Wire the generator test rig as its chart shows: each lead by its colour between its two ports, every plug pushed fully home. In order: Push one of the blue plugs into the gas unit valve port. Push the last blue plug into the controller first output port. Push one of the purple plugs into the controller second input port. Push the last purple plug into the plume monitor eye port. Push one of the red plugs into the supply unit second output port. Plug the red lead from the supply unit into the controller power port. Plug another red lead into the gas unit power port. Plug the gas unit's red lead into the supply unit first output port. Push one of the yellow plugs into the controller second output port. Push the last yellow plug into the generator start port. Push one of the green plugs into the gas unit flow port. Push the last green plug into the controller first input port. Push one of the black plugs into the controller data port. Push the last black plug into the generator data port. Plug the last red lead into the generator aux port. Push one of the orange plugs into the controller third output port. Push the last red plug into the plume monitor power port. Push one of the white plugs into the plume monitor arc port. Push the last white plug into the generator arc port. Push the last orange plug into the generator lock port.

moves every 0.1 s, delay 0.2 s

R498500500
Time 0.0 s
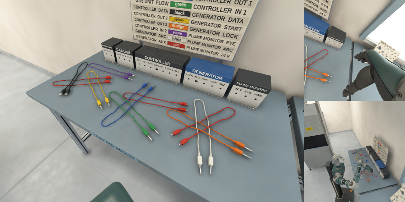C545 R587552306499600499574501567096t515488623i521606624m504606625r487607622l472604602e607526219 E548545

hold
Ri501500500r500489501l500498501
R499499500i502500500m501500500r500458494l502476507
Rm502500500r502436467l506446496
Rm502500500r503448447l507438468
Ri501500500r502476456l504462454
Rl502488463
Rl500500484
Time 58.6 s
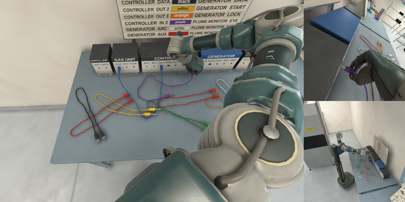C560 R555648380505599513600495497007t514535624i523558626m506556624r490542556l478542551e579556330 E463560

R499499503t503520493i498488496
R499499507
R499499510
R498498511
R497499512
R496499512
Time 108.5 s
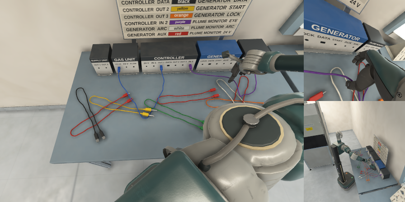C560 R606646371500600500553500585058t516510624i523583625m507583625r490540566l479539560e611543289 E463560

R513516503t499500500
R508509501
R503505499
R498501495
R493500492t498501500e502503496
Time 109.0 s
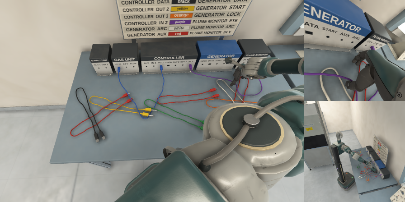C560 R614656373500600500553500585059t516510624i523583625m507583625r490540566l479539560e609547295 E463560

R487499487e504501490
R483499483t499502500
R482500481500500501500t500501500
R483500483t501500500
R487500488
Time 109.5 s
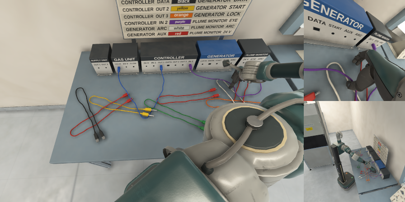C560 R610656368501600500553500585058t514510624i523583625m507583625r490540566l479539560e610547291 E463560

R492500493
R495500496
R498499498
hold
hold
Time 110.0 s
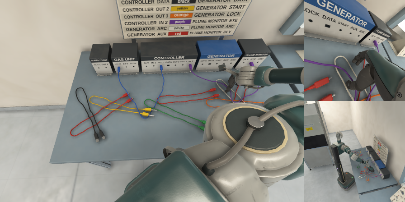C560 R604656362500600500554500584058t515510624i523583625m507583625r490540566l479539560e611547288 E463560

R499498500
R498496499
R493494497500501500500
R488494494500503500500
R483496491500504499500
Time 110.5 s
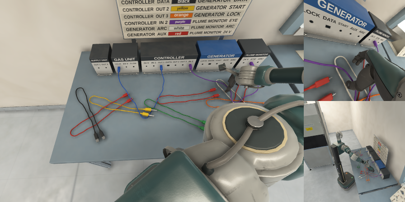C560 R604655362500600500554500584058t515510624i523583625m507583625r490540566l479539560e611546288 E463560

R478498490500505499500e501505499
R474500489500505500500e500507502
R474500488500506500500
R476500489500505500500
R480500491500504500500
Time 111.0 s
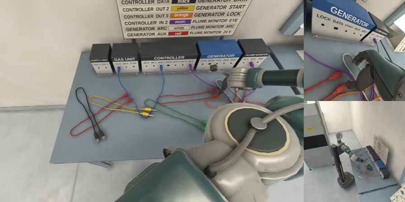C560 R593654357500600500560500580058t515510624i523583625m507583625r490540566l479539560e612548287 E463560

R486500494500503500500
R491500496500502500500
hold
R498499499
R499499499
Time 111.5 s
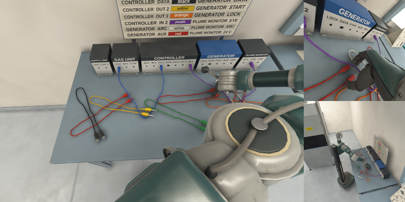C560 R586654354500600500565500576058t515510624i523583625m507583625r490540566l479539560e611549290 E463560

hold
R499499499
R500494499
R500488499
R500479499
R499473499e505496482
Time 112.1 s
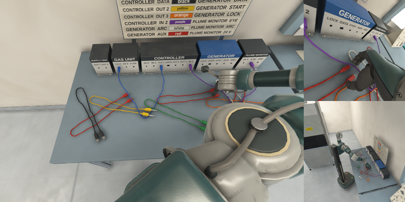C560 R585652353500600500565500576058t515510624i523583625m507583625r490540566l479539560e611548289 E463560

R499476499
R499483500
R499492500
hold
hold
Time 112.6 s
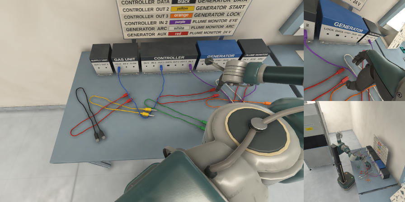C560 R585642354500600500565500576058t515510624i523583625m507583625r490540566l479539560e613546282 E463560

R493497499500504500500t500503500i500497500m500497500
R485495498501509500500t500509500i500491500m500492500
R473491497501516500500t500512500i500488500m500488500
R461489496501523501500t500511500i500488500m500488500
R450491496502529501500t500510500i500490500m500490500
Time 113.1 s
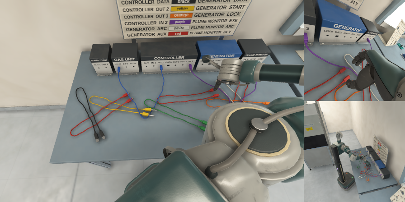C560 R581640353500600501572499569048t515515624i523578625m507578625r490540566l479539560e612547284 E463560

R444494495502533500500t500502500i500499500m500499500l500500499
R441497494502534500500t500499500i501500500m500499500l501500500
R441499494502534499500t500503500i500498500m500498500l501500500
R441499494502535499500t500504499i500497500
R441499494502535499500t500502500i500499500m500498500e444506550
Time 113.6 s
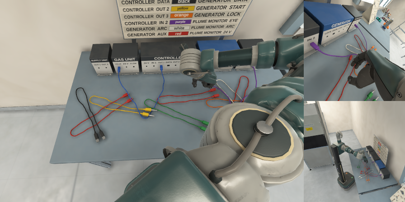C560 R554637350501600505598498520030t515524624i524569625m507569625r490540566l479539559e600554311 E463560

R442500493502535499500t500502500i500499500e444505541
R442499493502535499500t500505499i500498499m500498499r500500498l500500498e444507533
R441500493501535499500t500501500i500500501m500499500r499500500l499500500e447508526
R442499493501535499500t500504499i500498500m500497499r500500499l500500499
R447500494501532499500t500498501i500500501m500501501r500500501l500500501
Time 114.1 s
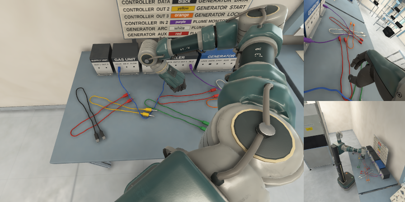C560 R524637347508599507590496457021t515530624i524565625m507565625r490540565l479539559e570558336 E463560

R455500495501527499500
R468500496500519500500i500501500
R481500497500512501500
R491500498500506501500
hold
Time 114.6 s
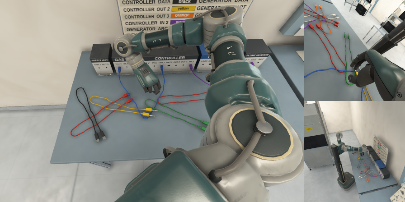C560 R502637345513599503560494420023t515528625i524566626m507566626r490540566l479539559e550562343 E463560

hold
hold
B502503500
B509512500
B519524500
B528535500
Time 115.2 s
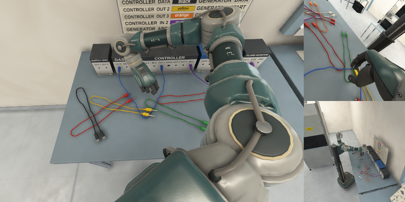C560 R500637345513599502557494418023t515528625i524566625m507566626r490540566l479539559e548563343 E463560

B533542501
B535545500
R502499499 B533543500
B528537500
B521527500
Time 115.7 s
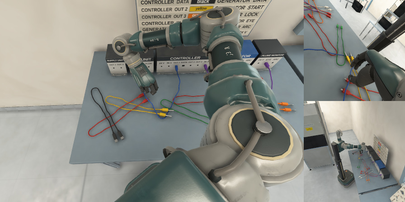C560 R499637345513599502558494418023t515528625i524566625m507566626r490540566l479539559e548563343 E463560

B512515499
hold
hold
hold
hold
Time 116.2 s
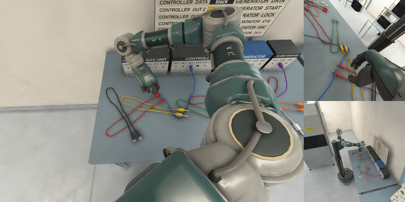C560 R501637345513599502557494418023t515528625i524566625m507566626r490540566l479539559e551562343 E463560

hold
hold
hold
hold
R501500499
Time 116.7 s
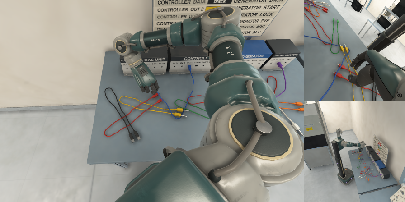C560 R500637345513599502558494418023t515528625i524566625m507566626r490540566l479539559e549563343 E463560

R502502500
R504510501
R505521502501500500500
R503534501
R501541499
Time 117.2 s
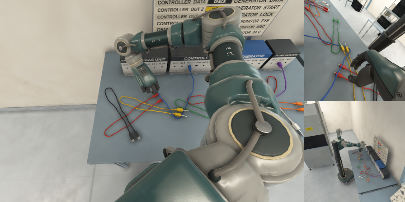C560 R501639345513599502558494418023t515528625i524566625m507566626r490540566l479539559e549563343 E463560

R501537499
R500526499
R500513499
R500505498
R502501499
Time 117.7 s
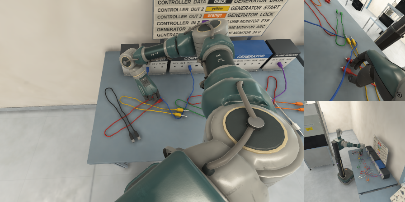C560 R502657346513599503557495418023t515528625i524566625m507566626r490540566l479539559e545571342 E463560

R503501500
R503501500
R502501500
R502501500
hold
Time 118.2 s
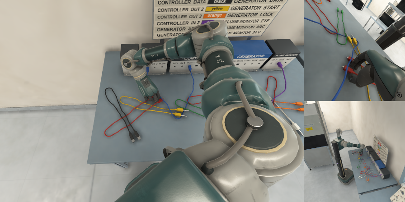C560 R503658347512599503558495418023t514528624i524566625m507566626r490540566l479539559e545572342 E463560

Rt502499500
hold
Rt503499500
R502500499
R502500500
Rm500501500
R501500499
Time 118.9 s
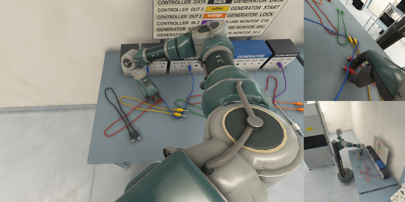C560 R503658347512599503558495418023t515528624i524566625m506566625r490540566l479539559e546572342 E463560

Rt501499500
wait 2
Rt500501500i500497500m500497500
Rt499504500i500495500m500495500
Ri500495500
Rt499504500i500495500m500495500
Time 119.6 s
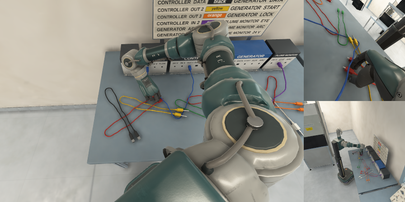C560 R503658347512599503558495418022t516528624i524565625m506565625r490540566l479539559e546572342 E463560

Rt500503500i500495500m500495500
Rt500503500i500495500m500495500
Rt500501500i500498500m500495500
Rt500499500i500500499m500495500
Rt500501500i500497499m500499500
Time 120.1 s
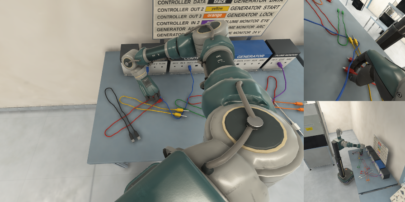C560 R504658347513599503557495418011t515532624i524558626m506557625r490540566l479539559e546572342 E463560

Rt501508498i499494499m500498499r500500499l500500499
Rt501515496i498492498m499495497r500500497l500500498
Rt502519494i498490497m499493496l501500497
Rr500500497l501501497
R497499497t502518494m500493497r500500497
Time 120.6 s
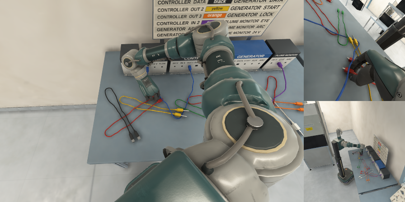C560 R503658347513599503557495418008t515533624i524556626m506555625r490540564l478539558e546572342 E463560

R495499495r500500497l501501498
R491498492r500500497l500500498
R488498490
R489498492t502518494i498490496r500501497l500500498
R493497494
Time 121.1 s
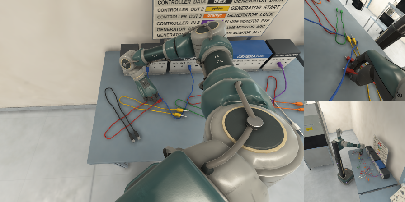C560 R501658345513599503558495418007t515533624i524556626m507555625r490540560l479540554e544572342 E463560

R497490496
R499480498r499501498l500501499
R499466500500499500500
R497456502500496500500
R492460505500489499500r500502499l500501499e495480504
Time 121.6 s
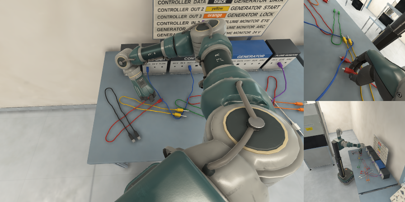C560 R498652343513599503558495418007t514533624i525556626m507555625r490541557l479541552e544571343 E463560

R487473508500482499500e482481505
R481486512500474499500e467477506
R478495516500469499500e464480504
R477498517501467500500e465486502
R477500516501467500500e469485500
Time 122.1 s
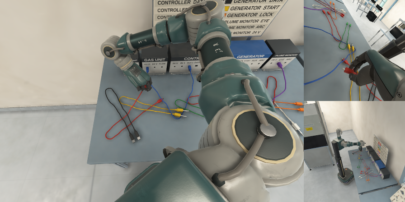C560 R491637349511599507581495441007t514533624i525556626m507555625r490543556l478542551e538560345 E463560

R479503516501468500500e470489499
R481507515500471499500
R485513511500478500500
R490517507501485500500
R495516502501492500500
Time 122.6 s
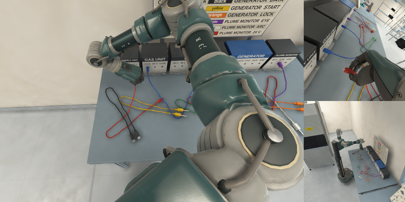C560 R480639358506599512600494495007t514533624i525556626m507555625r490543556l478542551e522553345 E463560

R498511499
hold
hold
hold
hold
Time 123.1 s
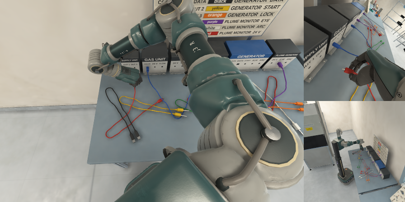C560 R478645359505599513600494505007t514533624i525556626m507555625r490543556l478542551e519556344 E463560

hold
R501499498
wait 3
R500500503500501500500
R499502508500503500500
R498504517500507500500
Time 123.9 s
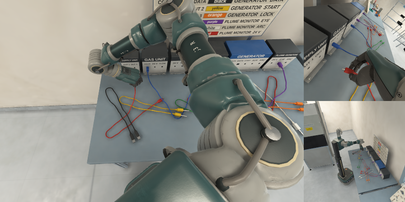C560 R479645359505599513600495504007t514533624i525556626m507555625r490543556l478542551e519556344 E463560

R498505525500509500500
R498504529500508500500
R498502528500506500500
R499500522
R499499516501501500500
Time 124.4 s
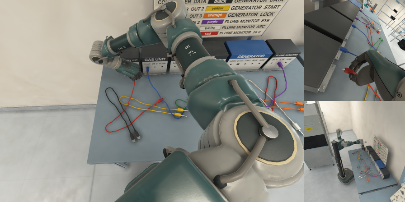C560 R478647372507599511599494491007t514533624i525556626m507555625r490543556l478542551e515559343 E463560

R500499510
R500499505
R500499502
R499499501
hold
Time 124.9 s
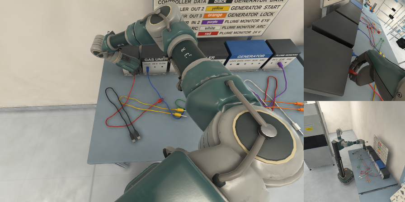C560 R478647379507599511599494490007t514533624i525556626m507555625r490543556l478542551e512561343 E463560

R500500500
hold
R500499500
R500499501t503520493i497490496m499492496
R499499504t503521493i497489496m499491496
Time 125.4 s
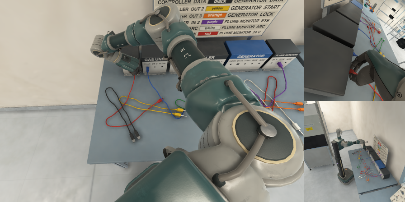C560 R477648379507599512599494490007t514533624i525556626m507555625r490543556l478542551e511562343 E463560

R499499507
R499499509
R499499511
R498498513
R498499513501500501500
